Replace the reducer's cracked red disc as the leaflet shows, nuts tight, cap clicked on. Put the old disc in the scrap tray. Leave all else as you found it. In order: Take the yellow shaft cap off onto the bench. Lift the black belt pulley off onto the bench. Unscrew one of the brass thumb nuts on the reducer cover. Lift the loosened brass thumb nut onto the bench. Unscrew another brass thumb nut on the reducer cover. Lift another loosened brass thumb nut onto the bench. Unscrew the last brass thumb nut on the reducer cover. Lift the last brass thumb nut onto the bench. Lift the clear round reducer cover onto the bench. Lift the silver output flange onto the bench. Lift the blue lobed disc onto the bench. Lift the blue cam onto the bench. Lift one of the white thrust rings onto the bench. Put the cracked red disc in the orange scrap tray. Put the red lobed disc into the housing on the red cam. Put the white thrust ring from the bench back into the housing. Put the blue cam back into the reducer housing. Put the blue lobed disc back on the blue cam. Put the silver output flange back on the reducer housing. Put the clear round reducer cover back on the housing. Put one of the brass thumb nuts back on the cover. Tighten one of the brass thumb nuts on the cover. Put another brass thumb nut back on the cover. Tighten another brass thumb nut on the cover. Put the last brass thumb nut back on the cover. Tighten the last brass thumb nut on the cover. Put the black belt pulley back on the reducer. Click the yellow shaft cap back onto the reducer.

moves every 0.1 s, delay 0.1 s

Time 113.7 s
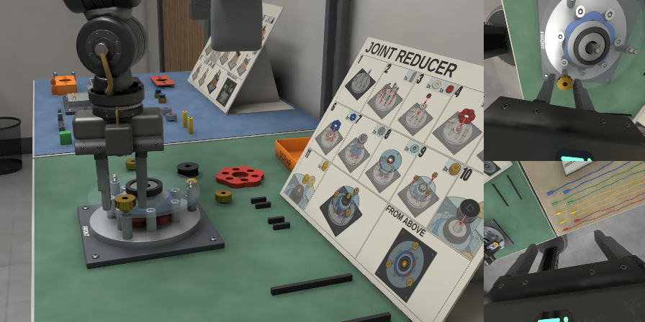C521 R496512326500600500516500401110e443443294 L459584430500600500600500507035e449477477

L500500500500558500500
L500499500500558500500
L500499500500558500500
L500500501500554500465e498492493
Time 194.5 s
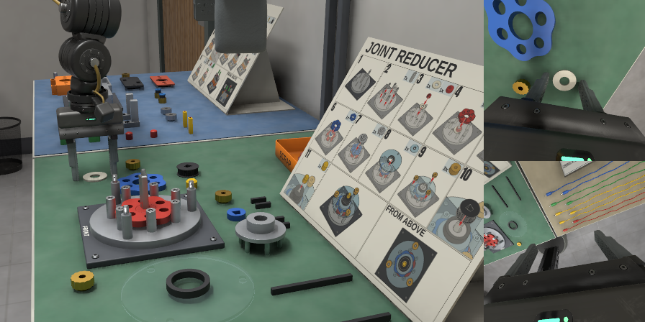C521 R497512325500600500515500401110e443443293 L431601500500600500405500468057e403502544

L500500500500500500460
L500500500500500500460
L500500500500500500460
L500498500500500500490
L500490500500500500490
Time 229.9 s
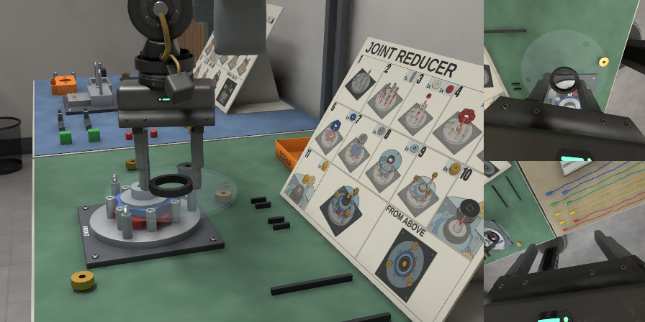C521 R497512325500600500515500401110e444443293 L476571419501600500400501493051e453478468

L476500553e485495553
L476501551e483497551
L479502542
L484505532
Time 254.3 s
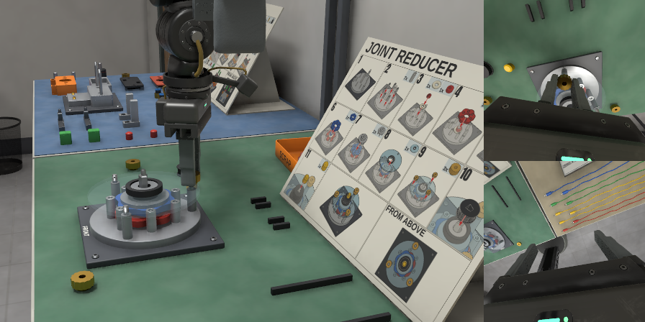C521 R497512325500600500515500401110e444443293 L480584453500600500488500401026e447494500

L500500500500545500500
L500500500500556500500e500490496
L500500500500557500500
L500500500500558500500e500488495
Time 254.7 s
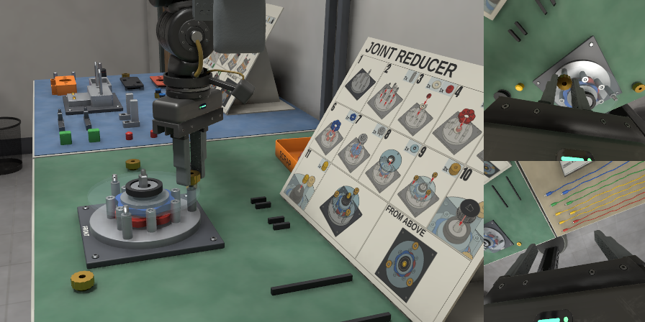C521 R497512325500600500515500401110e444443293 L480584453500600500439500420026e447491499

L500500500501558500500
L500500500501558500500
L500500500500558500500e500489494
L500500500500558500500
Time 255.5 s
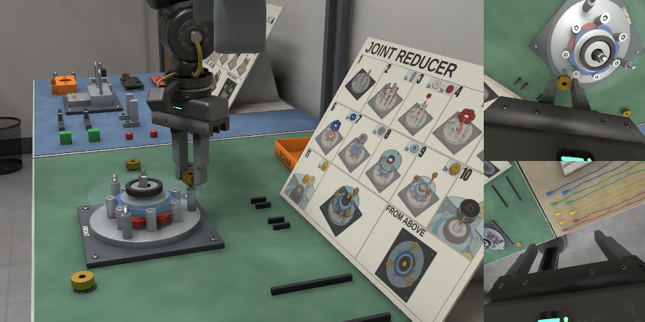C521 R497512325500600500515500401110e444443293 L480584453500600500426500568026e447482495

L500500500500559500500
L499500500500558500500e500501501
L499500500500558500500
L499500500500559500500e500502501
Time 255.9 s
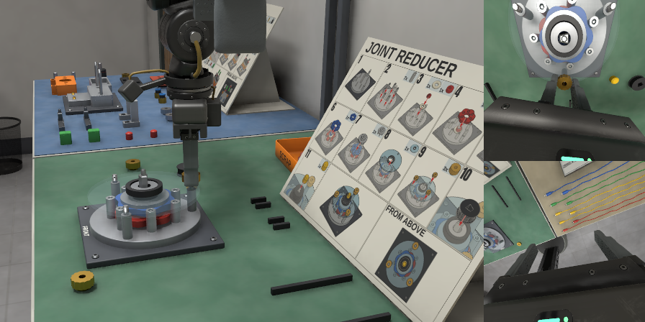C521 R497512325500600500515500401110e444443293 L480584453500600500501500600026e447481494

L499500500500559500500
L500500500500558500500e500500500
L500500500500559500500e500502502
L500500500500558500500
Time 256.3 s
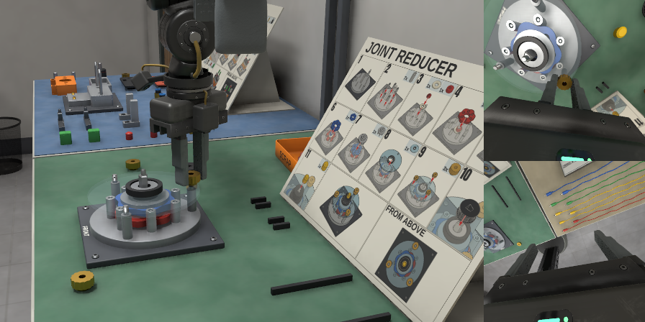C521 R497512325500600500515500401110e444443293 L480584453500600500575500566026e447481494

L500500500500558500500e500502501
L500500500500558500500
L500500500500558500500e500501501
L500500500500558500500
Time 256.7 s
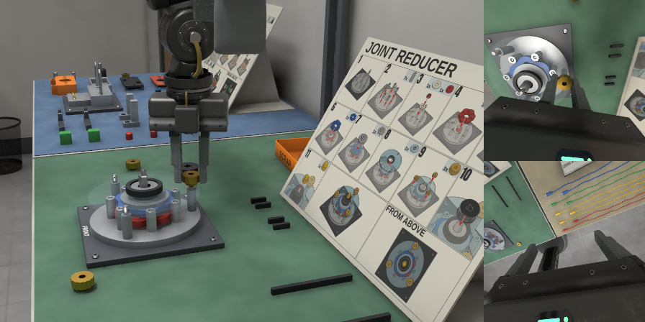C521 R497512325500600500515500401110e444443293 L480584453500600500599500489026e447481494

L500500500500555500500e500498499
L500500500500536500500
hold
hold
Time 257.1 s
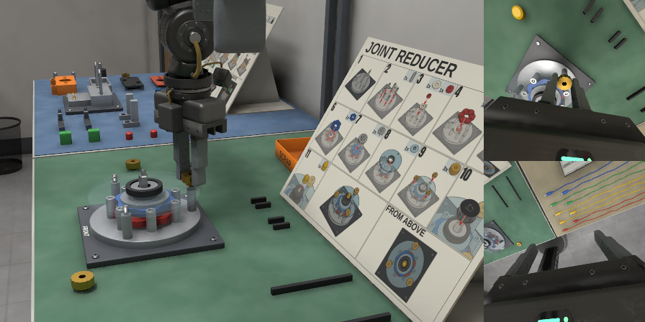C521 R497512325500600500515500401110e444443293 L480584453500600500568500426026e447480493

hold
L500500500500500500514
L500500500500500500510
hold
hold
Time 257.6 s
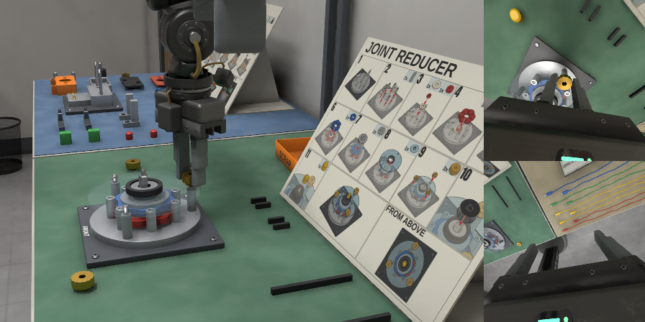C521 R497512325500600500515500401110e444443293 L480584453500600500566500425036e447480493

L500500500500488500500
L500500500500468500500
L500500501500453500500
L499501501500446500500
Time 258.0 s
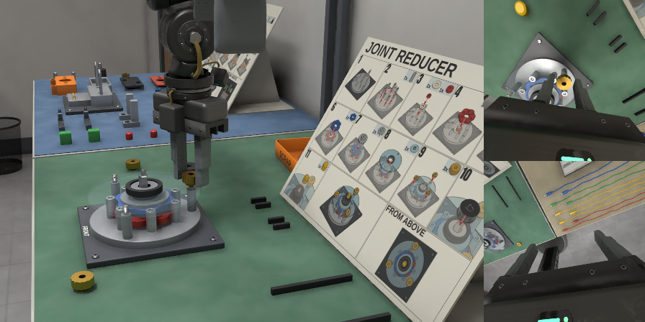C521 R497512325500600500515500401110e444443293 L480584453500600500575500434036e447482494

L500500500500446500500
L500500500500447500500e500508504
L500500500500447500500
L499500500500446500500
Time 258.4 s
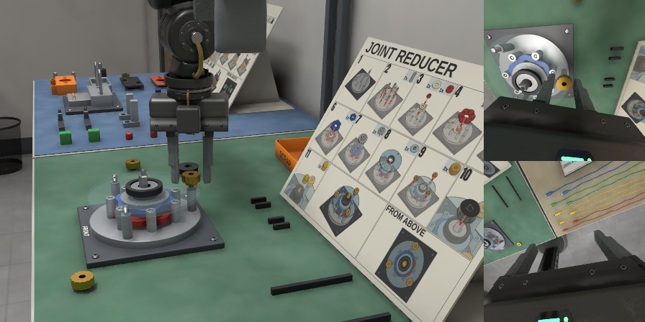C521 R497512325500600500515500401110e444443293 L480584453500600500599500513036e447486497

L499500500500445500500
L500500500500445500500
L500500500500446500500e500507503
L500500500500446500500
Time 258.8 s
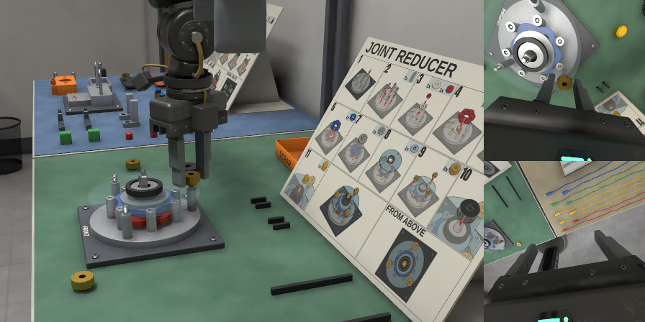C521 R497512325500600500515500401110e444443293 L480584453500600500561500579036e447490499

L500500500500446500500e500500500
L500500500500446500500
L500499500500446500500e501502498
L500500500500446500500e500497499
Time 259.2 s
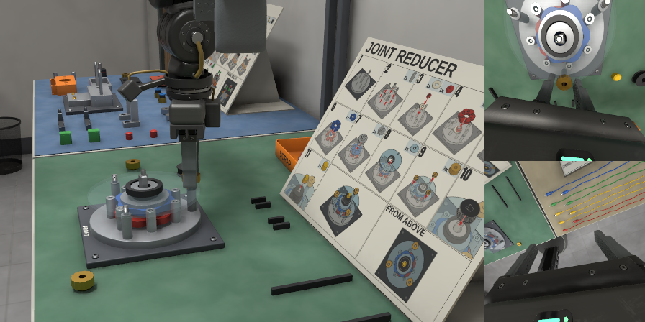C521 R497512325500600500515500401110e444443293 L480584453500600500489500599036e447491499

L500500500500446500500
L499500499500446500500e500502501
L499500500500446500500e500497499
L500500500500446500500
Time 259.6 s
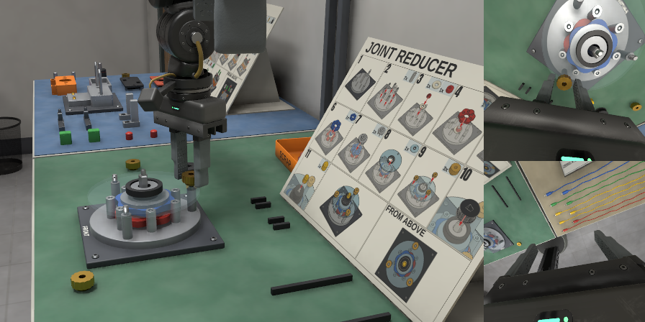C521 R497512325500600500515500401110e444443293 L480584453500600500422500563036e447492499

L500500500500446500500e500502501
L500500500500446501500e500497499
L500499500500446500500
L500499500500446500500e500501501
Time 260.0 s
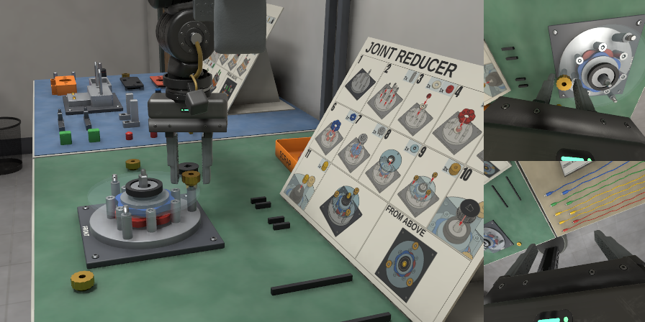C521 R497512325500600500515500401110e444443293 L480584453500600500400500490036e447491499

L499500500500446500500e500497499
L500500500499446500500
L500500500499446500500e500505501
L500500501500446500500e500502501
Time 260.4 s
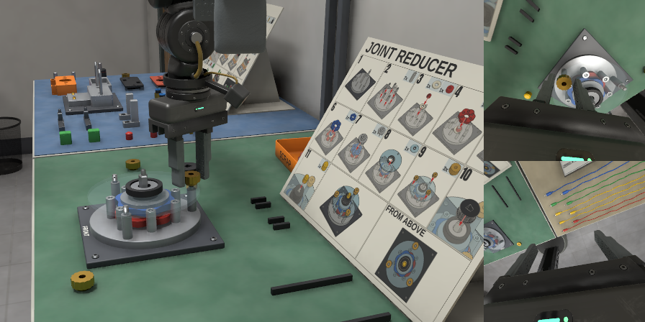C521 R497512325500600500515500401110e444443293 L480584453500600500436500423036e447491499

L500500500500457500464e500495498
L500500500500478500500
hold
hold
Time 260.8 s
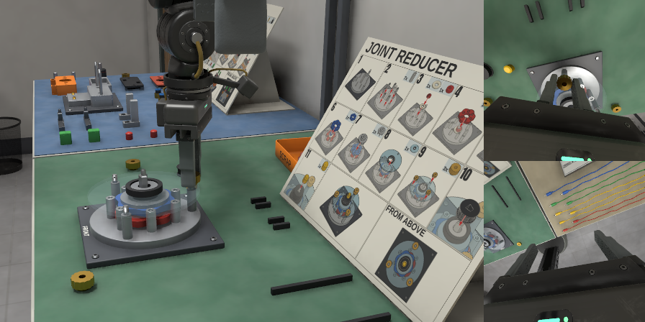C521 R497512325500600500515500401110e444443293 L480584453500600500488500401027e447491499

L499500500500513500500
L499500500500535500500
L499500500500551500500e500489496
L500500500500557500500
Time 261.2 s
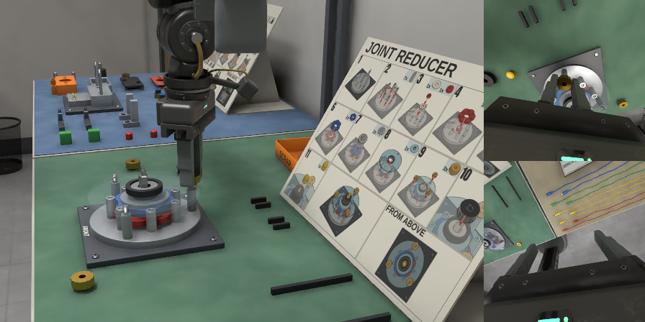C521 R497512325500600500515500401110e443443293 L480584453500600500467500406027e447490499

L500500500500558500500
L500500500500558500500
L500500500500558500500e500487493
L500500500500558500500
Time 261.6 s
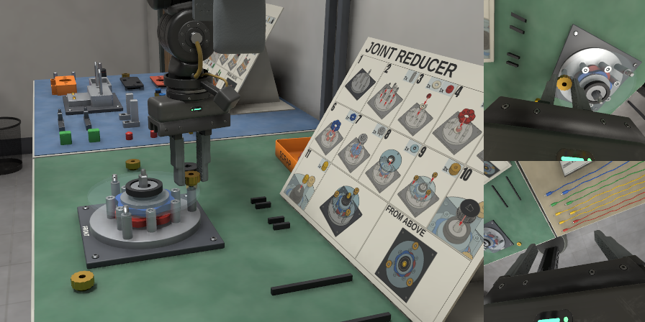C521 R497512325500600500515500401110e444443293 L480584453500600500408500460027e447486497

L500500500501558500500
L500500500501559500500
L500500500500558500500e499497500
L500500500500559500500
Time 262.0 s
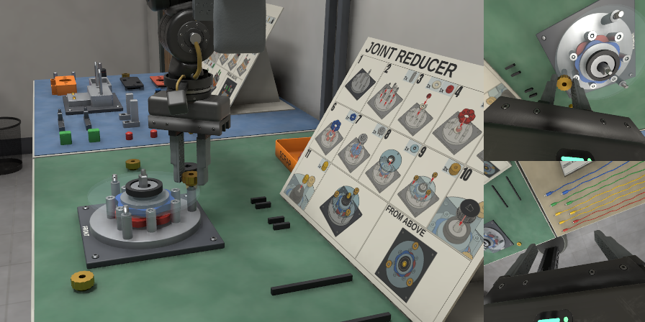C521 R497512325500600500515500401110e444443293 L480584453500600500409500541027e447482494

L500500500500559500500e500502501
L500500500500558500500
L500500500500558500500e500502502
L500500500500558500500
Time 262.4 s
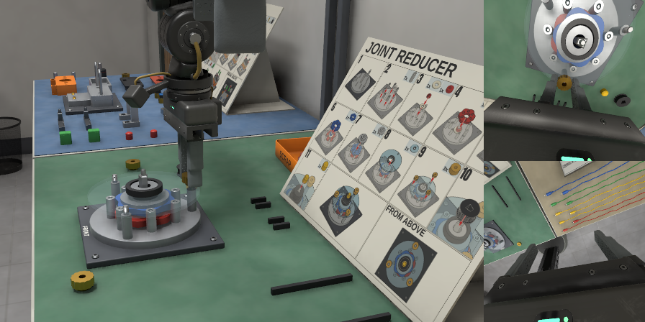C521 R497512325500600500515500401110e444443293 L480584453500600500470500595027e447481494

L500500500500558500500
L500500500500559500500e500501501
L500500500500559500500
L500500500500558500500e500502501
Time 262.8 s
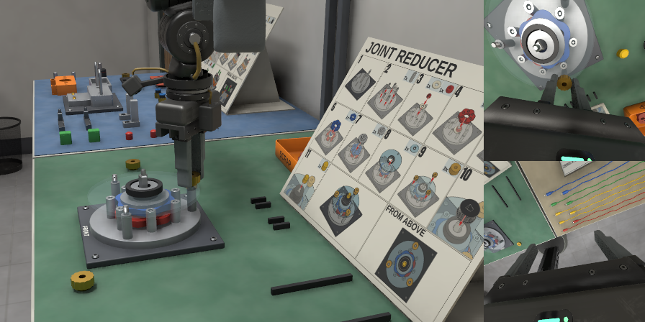C521 R497512325500600500515500401110e444443293 L480585453500600500550500586027e447481494

L500500500500559500500
L500500500500559500500e500501501
L500500500500558500500e500502502
L500500500500558500500
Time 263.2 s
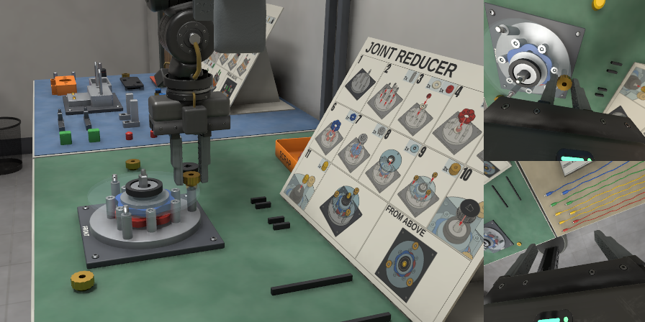C521 R497512325500600500515500401110e444443293 L480585453500600500598500520027e447481494

L500500500500558500500e500501500
L500500500500558500500
L500500500500546500500
L500500500500524500500
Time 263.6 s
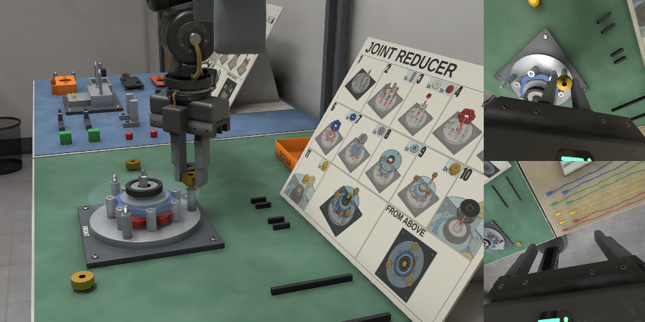C521 R497512325500600500515500401110e444443293 L480585453500600500581500441027e447481494

hold
hold
hold
L500500500500500500514
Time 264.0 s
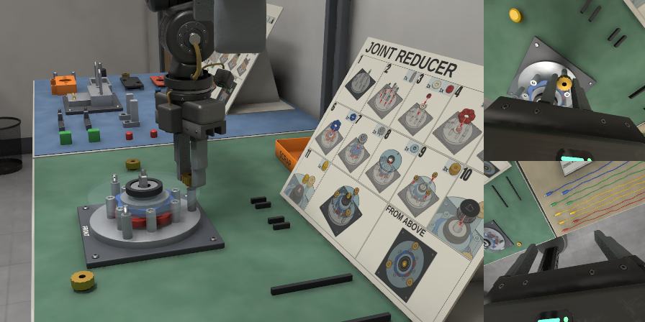C521 R497512325500600500515500401110e444443293 L480585453500600500567500426027e447480493

L500500500500500500509
hold
hold
L499500500500487500500
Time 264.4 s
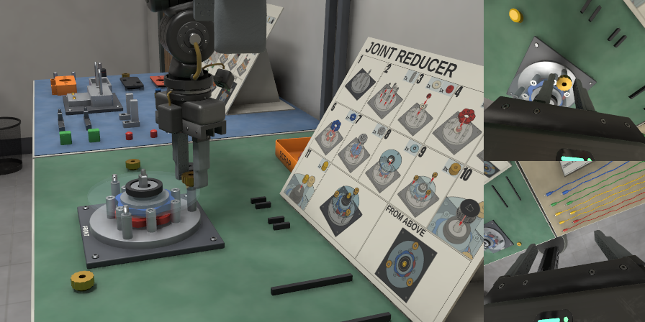C521 R497512325500600500515500401110e444443293 L480585453500600500567500426036e447480493

L499500500500465500500
L500500500500449500500
L500500500500442500500
L500500500500441500500
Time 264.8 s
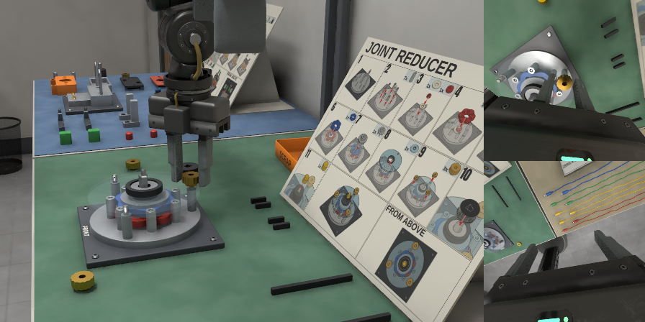C521 R497512325500600500515500401110e444443293 L480585453500600500595500469036e447483495

L500500500500442500500
L500499500500442500500
L500500500500441500500
L500500500500442500500e500508504
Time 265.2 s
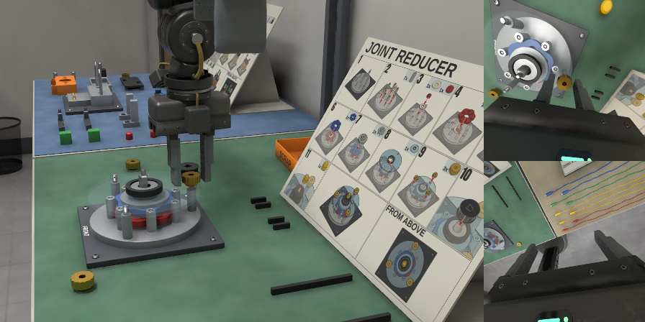C521 R497512325500600500515500401110e444443293 L480585453500600500591500541036e447488497

L499500500500442500500
L500500500500441500500
L500500500500442500500e500501500
L500500500500442500500
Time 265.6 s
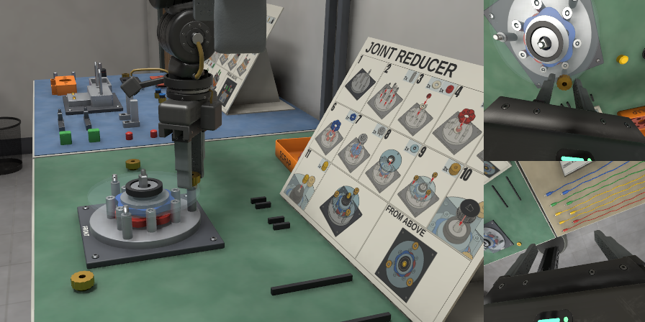C521 R497512325500600500515500401110e444443293 L480585453500600500521500598036e447492499

L500499500500442500500e500500500
L499500500500442500500e500498499
L500500500500442500500
L500500500500442500500e500503501
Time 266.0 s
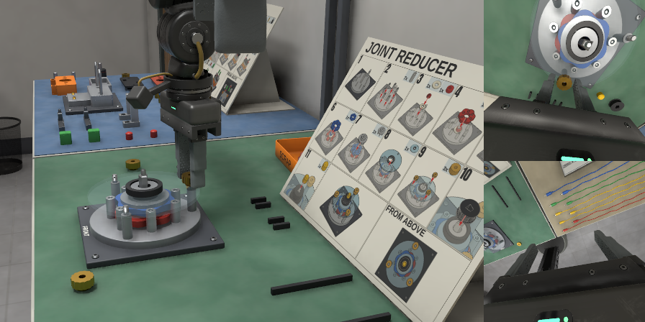C521 R497512325500600500515500401110e444443293 L480584453500600500442500581036e447491499

L500500500500441500500e500497499
L500500500500442500500
L499500500500442500500e500500500
L499500501500442500500e500498499
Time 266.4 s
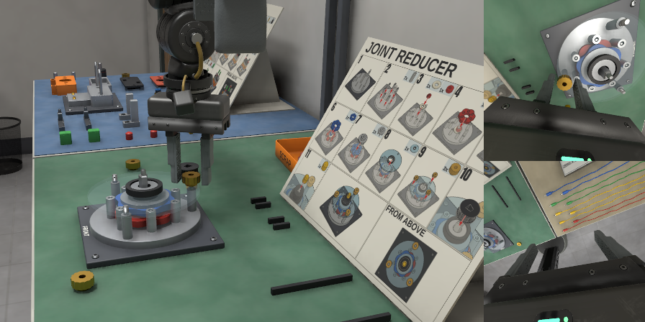C521 R497512325500600500515500401110e444443293 L480585453500600500401500510036e447492499

L500499500500443500500
L500500500499442500500e500499499
L500500500499441500500e500498499
L500500500500442500500
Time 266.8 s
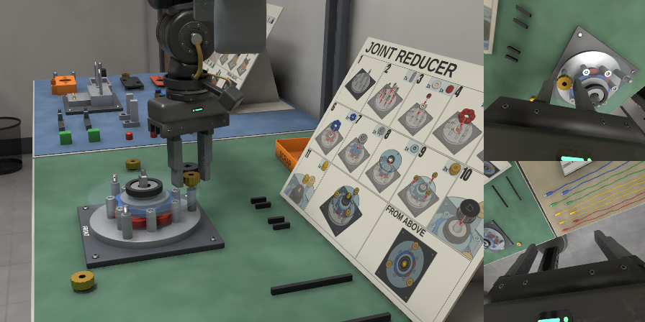C521 R497512325500600500515500401110e444443293 L480585453501600500426500433036e447492499

L499500500500442501500e500507503
L500500500499454500464e500501500
L500500500500476500500
hold
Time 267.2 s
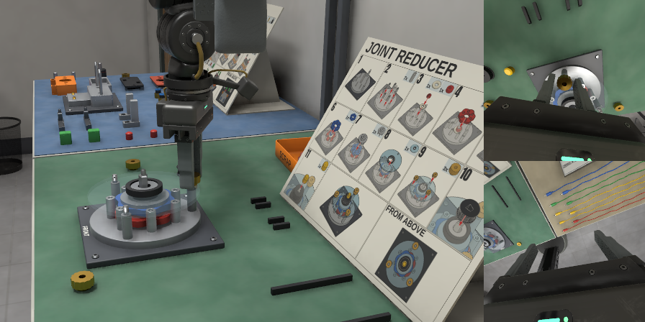C521 R497512325500600500515500401110e444443293 L480585453500600500487500401036e447492499

hold
L500499500
hold
L500499500500513500500
L500499500500534500500
